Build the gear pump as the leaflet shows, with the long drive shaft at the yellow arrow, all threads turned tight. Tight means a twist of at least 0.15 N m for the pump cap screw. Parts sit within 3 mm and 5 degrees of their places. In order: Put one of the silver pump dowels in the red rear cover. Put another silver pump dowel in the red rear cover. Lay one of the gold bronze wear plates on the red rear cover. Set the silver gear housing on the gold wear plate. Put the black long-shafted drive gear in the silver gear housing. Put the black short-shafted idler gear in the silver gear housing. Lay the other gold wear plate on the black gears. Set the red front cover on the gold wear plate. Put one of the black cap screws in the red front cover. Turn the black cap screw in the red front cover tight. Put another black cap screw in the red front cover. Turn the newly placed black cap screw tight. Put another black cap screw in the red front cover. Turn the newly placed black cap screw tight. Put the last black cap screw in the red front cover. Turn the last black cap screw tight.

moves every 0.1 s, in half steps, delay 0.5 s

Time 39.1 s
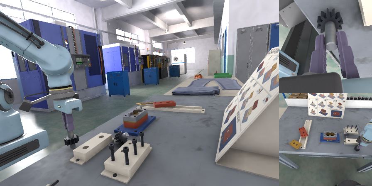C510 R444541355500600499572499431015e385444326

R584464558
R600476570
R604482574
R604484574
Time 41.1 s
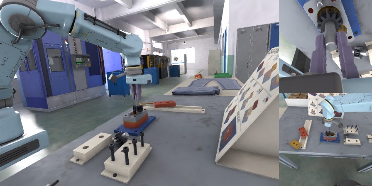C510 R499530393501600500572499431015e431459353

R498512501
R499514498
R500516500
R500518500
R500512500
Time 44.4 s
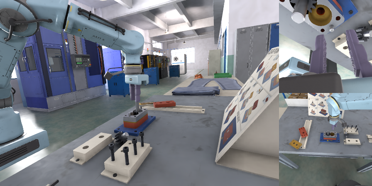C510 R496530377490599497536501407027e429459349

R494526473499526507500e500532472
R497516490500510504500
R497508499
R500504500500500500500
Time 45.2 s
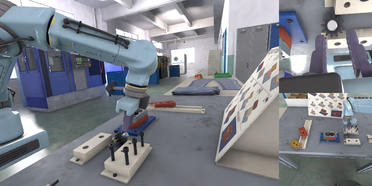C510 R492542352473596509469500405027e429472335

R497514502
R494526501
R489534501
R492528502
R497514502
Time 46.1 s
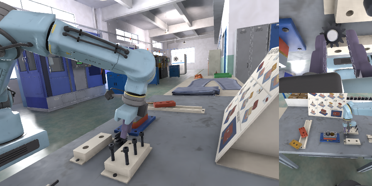C510 R490549352474596509469500405027e429474333

R500500500499500498473
hold
hold
hold
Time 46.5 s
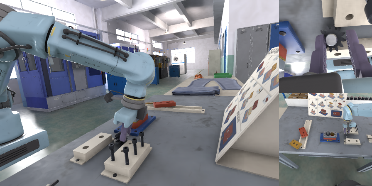C510 R490549352474596509469500405027e429475333

hold
hold
R500494500
R500486500502500499500
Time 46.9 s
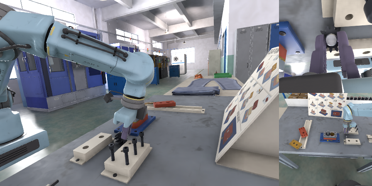C510 R490549352474596508469500405016e429474333

R501470506501496493500
R503456514497490483500
R506438531493478467500
R511428547491468452500
R512432567493462439500
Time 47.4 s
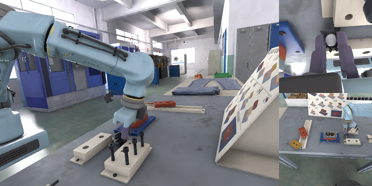C510 R490548352475596509469500405015e428474333

R515446583497458430500
R516460597503456429500
R512472599508458433500
R509494580509468447500e485496490
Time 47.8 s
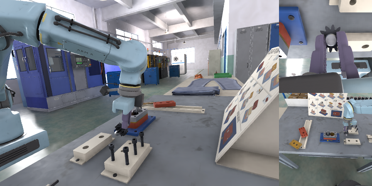C510 R491538357492600503481501402015e420462333

R504512560506476462500
R503528533504486479500
R501536513
R500528500
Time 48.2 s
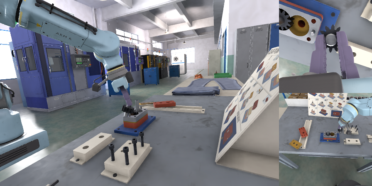C510 R495527375541591506513500401015e409454331

R499518498
R500508500
hold
hold
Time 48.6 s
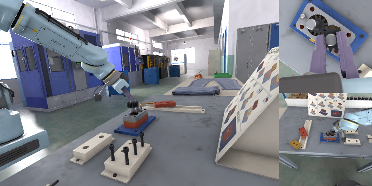C510 R496532386560578517528499404015e411456330

hold
R500500500
R500504500499500498500
R500508500
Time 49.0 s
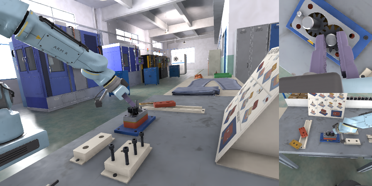C510 R496534386560579516528499404015e412458329

R500510500
R499512498
R499514498
R500516500
R500516500
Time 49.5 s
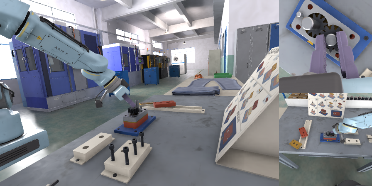C510 R496535386560578516528498404015e413458329

R500514500
R499508498
hold
hold
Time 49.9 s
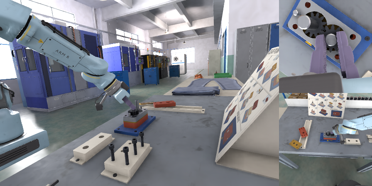C510 R496538386560578516528498404015e414461328

R500502500498500501510
R500502500498500501507
hold
hold
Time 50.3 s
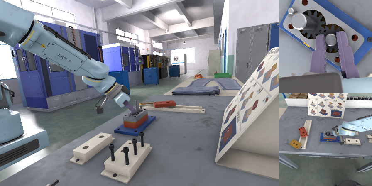C510 R496540386560578516528498404015e415462328

R500500500
R499500503
R499498503
R499498503
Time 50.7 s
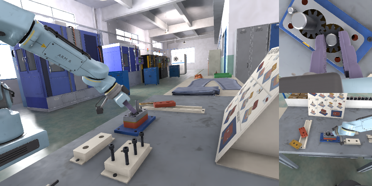C510 R496541386560578516528498404022e415462328

hold
hold
R497496499
R495492498
R486482496
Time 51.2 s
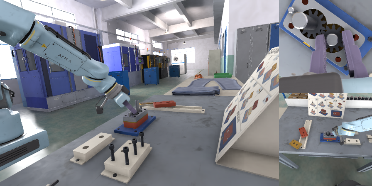C510 R496540386560578516528498404022e415462328

R480472497500500500540
R479458503499500503540
R484450516498498505540
R495452544494494510539
R507458572493492516500
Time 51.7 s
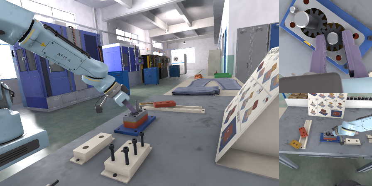C510 R495539386560578516528498404022e413460328

R519474598492492518500
R524488611490492519500
R525498617489492520500
R524502615489492520500
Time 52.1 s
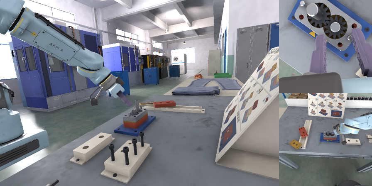C510 R491530388558580515529498404048e409452333

R524502615489490518500
R526502619489490518500
R526502619488492519500
R526506619488492519500
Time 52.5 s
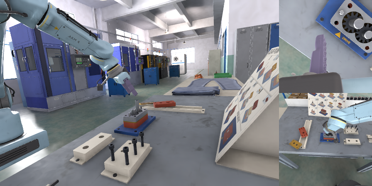C510 R495525410545589513535496407068e423452351

R525520612488490519500
R523538602488490519500
R519562586487492517500
R515578572488492516500
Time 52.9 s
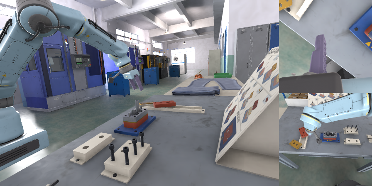C510 R500525436530595508542494410068e438458374

R513576555491494512500
R508564539493496508500
R505542520
R504526507498498501500
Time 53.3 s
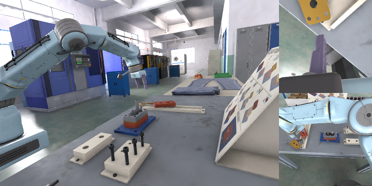C510 R506531459515599501550493413068e447472401

hold
hold
hold
R500500500
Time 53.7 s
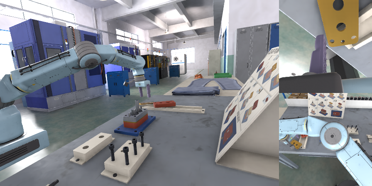C510 R508546470506600495554493416068e450486415

hold
R500506500
R502512499
R502520499
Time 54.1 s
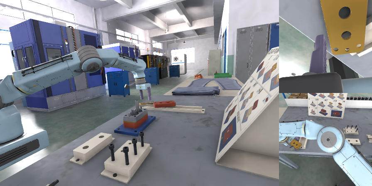C510 R508548471506600495554492416068e450486416

R502522499
R502520499
R501512497
R501506497
R502502496
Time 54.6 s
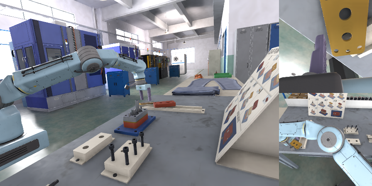C510 R509550471506600495554492416068e450488416

R502500499501500502460
R500500500500500500460
R500500500500500500460
R500500500500500500460
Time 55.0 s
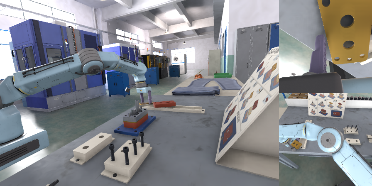C510 R509554470506600495554492416068e451489415

R500500500500500500490
R500500500500500500490
R500500500500500500490
hold
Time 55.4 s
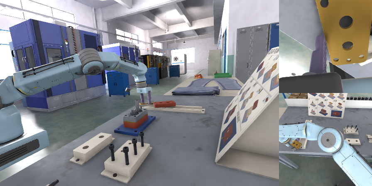C510 R509554470506600495554493416058e451490415

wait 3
R500494500
R499486498
R498466492
R497448483500496500500
R495424466502490499500
R489408449503486498500
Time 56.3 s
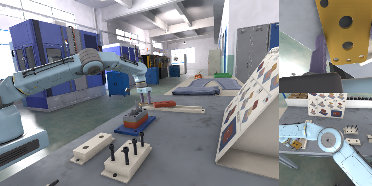C510 R509553470506600495554493416058e451489415

R486404430505484497500
R483414418506482499500
R480440403506480499500
R475462392506480499500
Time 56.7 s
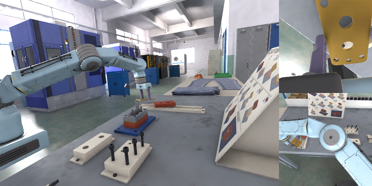C510 R508540464507600496558493419058e450482411

R474482381506480499500
R473494380506480499500
R474498377506482499500
R472500373506482499500
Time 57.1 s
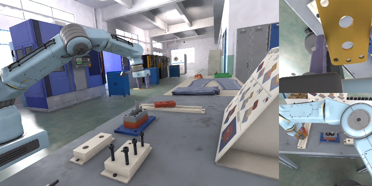C510 R504525448508600501568495427058e444466390

R473502375506480499500
R475506383504480500500
R480516403504484500500
R483524429504488500500
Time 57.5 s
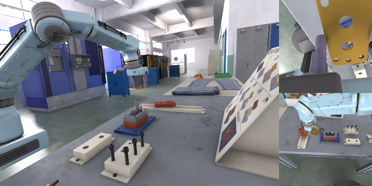C510 R497523418509599508579497439058e436459364

R491524459
R497516483500498500500
R500510496
hold
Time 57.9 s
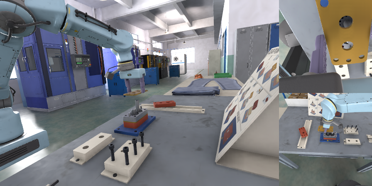C510 R492526395508599513587499450058e425459343

hold
hold
R501500502
R501502502
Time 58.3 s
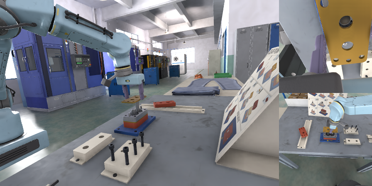C510 R491530391508599513588499452058e424461339

R500508500
R500514500
R500522500
R498530501
R498528501
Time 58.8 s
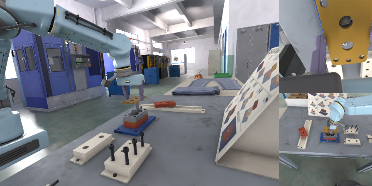C510 R491530391508599513588499452058e424461339

R500524500
R500518500
R500516500
R500516500
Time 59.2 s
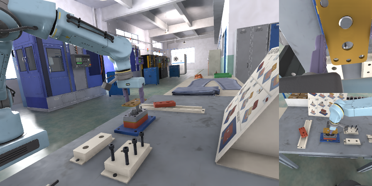C510 R491534391508599513588499452058e425464338

R500516500
R500512500
R500508500
hold
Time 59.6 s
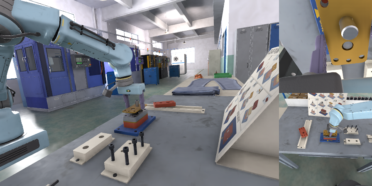C510 R491539391508599513588499452058e427466337

hold
R500502500500500500510
R500502500500500500508
hold
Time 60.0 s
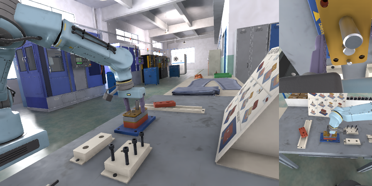C510 R491542391508599513588499452058e427467337

hold
R498500501
R497498502
R497496502
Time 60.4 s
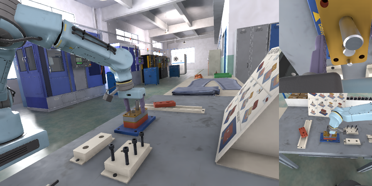C510 R491542391508599513588499452066e427467337

R498498501
hold
hold
R500496500
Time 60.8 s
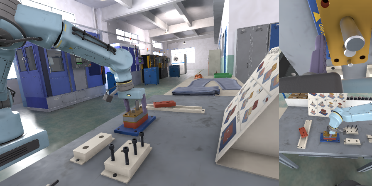C510 R491542392508599513588499452066e427467337

R499488498500498500500
R502474499500494500500
R505462504498486501503
R515454514492468502500
R529450527489450504500
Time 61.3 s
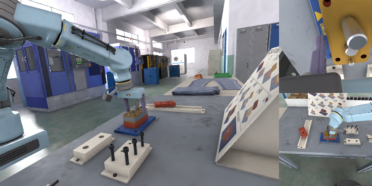C510 R491541392508599513588499452066e427467337

R545460543486432503500
R557476555484422500500
R566490564482414496500
R571498568481412495500
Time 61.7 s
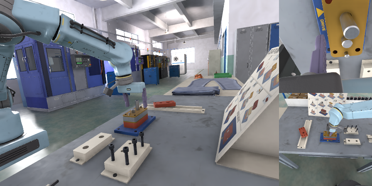C510 R492534393506599512593499464069e427464340

R575500572482410492500
R575502572482412489500
R572508565485412486500
R568522563488414484500
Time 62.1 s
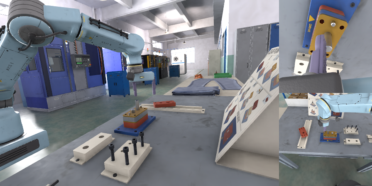C510 R504528404501600501598499519069e438466358

R563542554492416482500
R555558549495418482500
R542560538496432484500
R531554526498450488500
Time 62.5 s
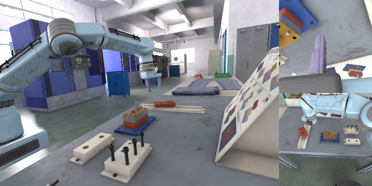C510 R520528419511599492565499576069e447473379

R520538514499470494500
R511524507501486497500
R504508502501496497500
hold
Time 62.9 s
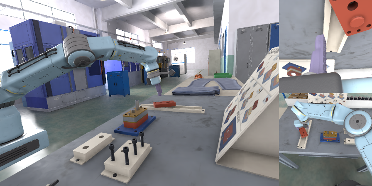C510 R532539430526596497512500599069e452483386

hold
hold
R502508499
R504514500
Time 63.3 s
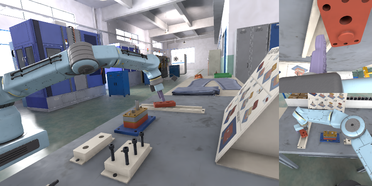C510 R535544432530596501498500600069e454488386

R509524500
R509530500
R507524501
R504514502
hold
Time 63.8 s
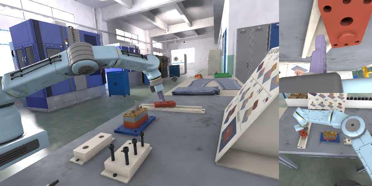C510 R535546432530595501498500600069e454489386

R501502502
R501500502500500500460
R499500503500500500460
R500500500500500500460
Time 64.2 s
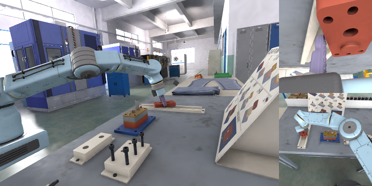C510 R537551432530595501498500600069e455492387

R500500500500500500460
R500500500500500500490
R500500500500500500490
R500500500500500500490
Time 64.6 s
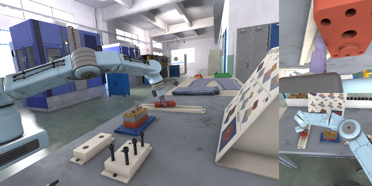C510 R537551432530595501498500600059e455493388

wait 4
R500496500
R500490500500502500500
R496472498500506500500
R493452492500514500500
R483432482502532499500
R473420472502550499500
